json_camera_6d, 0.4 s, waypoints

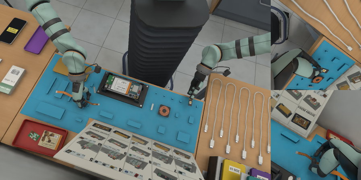R -204 50 736, 22 48 85, -36 85 -39, 1, tips 15 29 91, 15 49 92, 5 37 62. L 240 33 742, -45 84 -30, 12 -28 -95, 0, tips 14 -35 104, 15 -44 105, 5 -38 52. Base. Camera 724, 8 -36 -93
{"right": {"position": [-0.204, 0.050, 0.736], "rotation": [0.907, 0.218, -0.360, -0.358, 0.850, -0.387], "gripper": 0.001, "thumb": [0.015, 0.029, 0.091], "index": [0.015, 0.049, 0.092], "middle": [0.005, 0.037, 0.062]}, "left": {"position": [0.240, 0.033, 0.742], "rotation": [0.885, 0.465, -0.019, 0.125, -0.276, -0.953], "gripper": 0.000, "thumb": [0.014, -0.035, 0.104], "index": [0.015, -0.044, 0.105], "middle": [0.005, -0.038, 0.052]}, "base": [0.000, 0.000, 0.000]}

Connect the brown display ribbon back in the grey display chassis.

{"right": {"position": [-0.205, 0.053, 0.744], "rotation": [0.910, 0.212, -0.357, -0.350, 0.853, -0.386], "gripper": 0.001, "thumb": [0.015, 0.030, 0.091], "index": [0.015, 0.049, 0.092], "middle": [0.005, 0.037, 0.062]}, "left": {"position": [0.240, 0.033, 0.742], "rotation": [0.885, 0.465, -0.019, 0.125, -0.276, -0.953], "gripper": 0.000, "thumb": [0.016, -0.043, 0.101], "index": [0.016, -0.034, 0.101], "middle": [0.005, -0.038, 0.052]}, "base": [0.000, 0.000, 0.000]}
